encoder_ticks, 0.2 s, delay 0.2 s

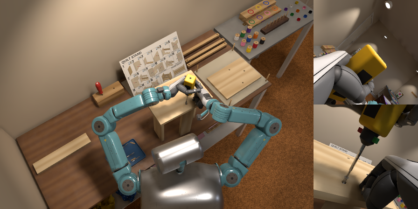R joints 142 45 -65 119 86 -90 77, 465 -111 1187, 31 29 -90, 93 8 35, 0, tips 21 44 81, 17 51 125, 6 43 74. L joints 132 24 -65 96 -75 28 -76, 426 -114 1348, -43 -90 3, -90 43 -1, 0, tips 18 -38 119, 21 -50 123, 5 -37 119. Torso joints 145. Base. Camera -258 111 2397, 51 -2 -86, -8 -100 -2
3662,2559,1310,3406,3025,1029,2926,0,21,44,81,17,51,125,6,43,74,3553,2320,1304,3140,1199,2369,1184,0,18,-38,119,21,-50,123,5,-37,119,145,0,0,2048

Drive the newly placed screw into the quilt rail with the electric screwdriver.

3648,2558,1299,3412,3024,1032,2926,0,21,44,81,16,55,125,6,43,75,3566,2335,1252,3169,1134,2314,1284,0,20,-60,109,19,-26,110,5,-35,118,143,0,0,2048
